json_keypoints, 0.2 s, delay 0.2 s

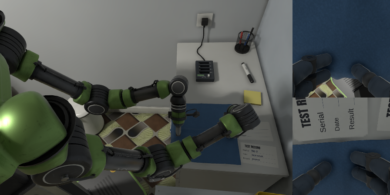R 645 -334 575, -1 -1 -100, -69 -72 2, 25, tips 0 -22 145, 12 20 146, -12 21 146. L 484 -178 578, 2 2 -100, -70 -72 -2, 26, tips 0 22 146, 12 -21 147, -12 -21 147. Camera 147 -516 1480, 30 51 -81, 77 -62 -11
{"right": {"points": [646.6, -332.8, 695.2, 661.0, -318.0, 574.9, 629.8, -350.9, 575.6], "thumb": [0.0, -21.8, 145.1], "index": [11.5, 20.4, 146.2], "middle": [-11.5, 21.0, 146.4]}, "left": {"points": [481.7, -179.5, 698.4, 467.8, -194.3, 577.9, 499.9, -161.1, 579.0], "thumb": [0.0, 22.2, 145.5], "index": [11.5, -21.1, 146.6], "middle": [-11.5, -21.0, 146.7]}}

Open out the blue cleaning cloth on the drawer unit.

{"right": {"points": [646.5, -332.1, 692.1, 661.3, -316.9, 571.6, 628.9, -351.0, 572.5], "thumb": [0.0, -23.7, 145.5], "index": [11.5, 20.8, 146.2], "middle": [-11.5, 20.9, 147.2]}, "left": {"points": [481.6, -179.2, 691.8, 467.7, -193.9, 571.3, 499.8, -160.8, 572.4], "thumb": [0.0, 22.2, 145.6], "index": [11.5, -21.8, 146.8], "middle": [-11.5, -21.8, 146.8]}}
